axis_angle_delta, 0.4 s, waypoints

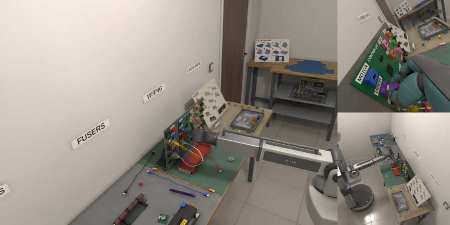R 861 -168 1070, 88 -28 -40, -36 -92 -16, 0, tips 11 39 121, 16 63 122, 7 33 70, -8 29 64, -17 31 57. Base. Camera 411 1176 1964, 34 -81 -47, -94 -35 -6

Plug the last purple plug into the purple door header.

position: 0.5 -0.1 0.1; rotation: 0.82 0.55 -0.16 4.9; thumb: 0.7 1.8 -0.7; index: 0.3 -2.2 -0.7; middle: 0.0 0.0 0.1; ring: -0.1 0.1 0.0; little: 0.1 0.0 0.1
